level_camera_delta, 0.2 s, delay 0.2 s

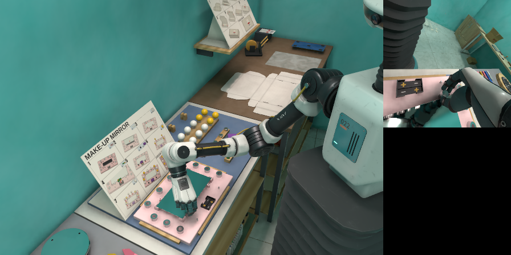R -38 953 777, 0 100 0, 35 0 -94, 14, tips 14 32 124, 24 60 126, 6 62 125, -10 43 56, -22 42 51. Base. Camera 1024, -2 60 80, 100 3 0

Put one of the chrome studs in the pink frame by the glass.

R500507500500500500486t502509498i499493497m500498500r500500500l501499500 B500500500
